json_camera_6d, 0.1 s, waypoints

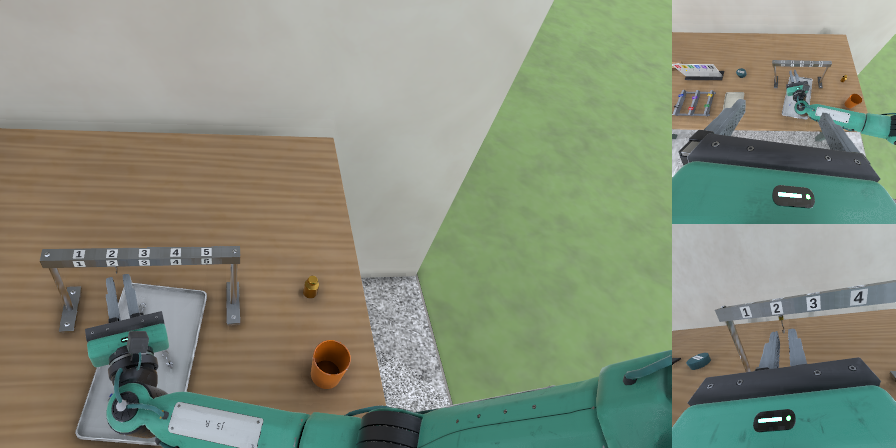R -350 98 869, -34 -81 48, 92 -19 34, 14. L -288 175 376, -22 -22 95, 96 15 25, 110. Camera 902, 16 -62 -77
{"right": {"position": [-0.350, 0.098, 0.869], "rotation": [0.186, -0.556, -0.810, 0.922, -0.186, 0.339], "gripper": 0.014}, "left": {"position": [-0.288, 0.175, 0.376], "rotation": [0.201, -0.964, -0.172, 0.955, 0.154, 0.254], "gripper": 0.110}}

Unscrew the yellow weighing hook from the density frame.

{"right": {"position": [-0.334, 0.088, 0.877], "rotation": [0.241, -0.567, -0.787, 0.485, -0.632, 0.604], "gripper": 0.014}, "left": {"position": [-0.287, 0.174, 0.377], "rotation": [0.203, -0.964, -0.171, 0.954, 0.155, 0.255], "gripper": 0.110}}
